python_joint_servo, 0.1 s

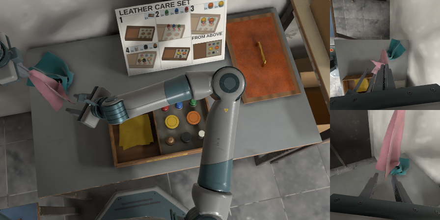R joints 107 22 -92 122 -113 53 -124, 551 126 180, 41 62 -67, 84 -54 0, 46. L joints 140 33 -113 86 122 -94 146, 608 226 362, 17 0 -99, 97 17 17, 2. Torso joints 519. Base. Camera 145 -124 1264, 29 -6 -95, -17 -99 1
right.servo_j([1.863, 0.390, -1.601, 2.127, -1.969, 0.927, -2.162])
right.gripper.move(0.046)
left.servo_j([2.446, 0.580, -1.966, 1.493, 2.133, -1.646, 2.553])
left.gripper.move(0.002)
torso.move(0.519)
base.move(0.000, 0.000, 0.000)

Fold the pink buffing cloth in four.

right.servo_j([1.843, 0.367, -1.611, 2.104, -2.001, 0.925, -2.156])
left.servo_j([2.446, 0.580, -1.966, 1.492, 2.134, -1.646, 2.554])
left.gripper.move(0.001)
